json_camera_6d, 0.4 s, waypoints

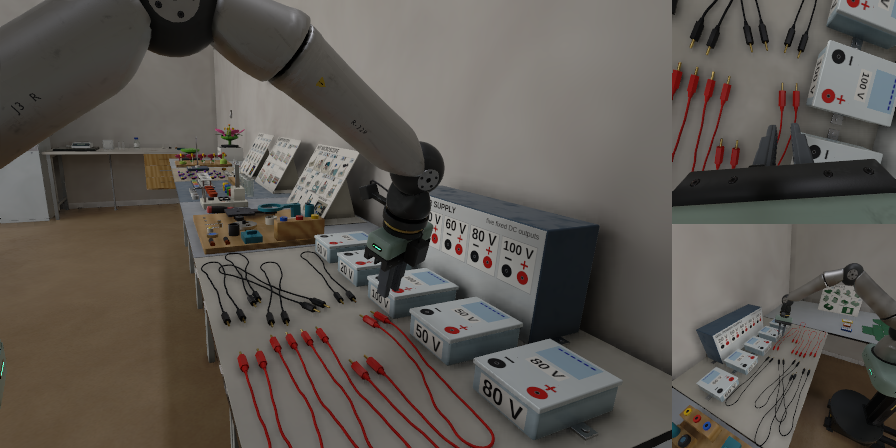R 92 107 697, -11 83 54, 73 -30 61, 17. Base. Camera 375, 3 -97 -25
{"arm": {"position": [0.092, 0.107, 0.697], "rotation": [-0.673, -0.460, 0.579, 0.732, -0.302, 0.610], "gripper": 0.017}, "base": [0.000, 0.000, 0.000]}

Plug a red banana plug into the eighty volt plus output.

{"arm": {"position": [0.101, 0.124, 0.741], "rotation": [-0.581, -0.500, 0.642, 0.809, -0.272, 0.520], "gripper": 0.017}, "base": [0.000, 0.000, 0.000]}
